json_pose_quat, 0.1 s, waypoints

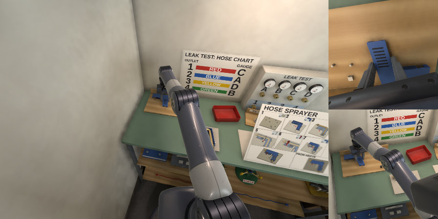R 726 160 848, 0 0 -100, 1 100 0, 37. Base. Camera 21 156 1527, 67 1 -74, 2 -100 0
{"arm": {"position": [0.726, 0.160, 0.848], "rotation": [0.001, 0.007, 1.000, -0.001], "gripper": 0.037}, "base": [0.000, 0.000, 0.000]}

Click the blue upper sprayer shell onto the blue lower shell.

{"arm": {"position": [0.726, 0.160, 0.850], "rotation": [0.002, 0.007, 1.000, 0.000], "gripper": 0.000}}
